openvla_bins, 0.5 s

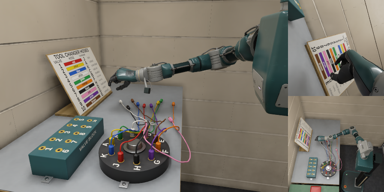R -150 -48 1008, -61 46 64, -79 -42 -44, 17, tips 15 24 124, 15 69 125, 6 44 75, -10 40 66, -21 39 59. Base. Camera 404, 1 -95 -32

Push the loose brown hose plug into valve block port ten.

164 138 179 174 169 88 46 128 128 128 128 128 128 128 128 128 128 128 128 128 128 128 128 128 128
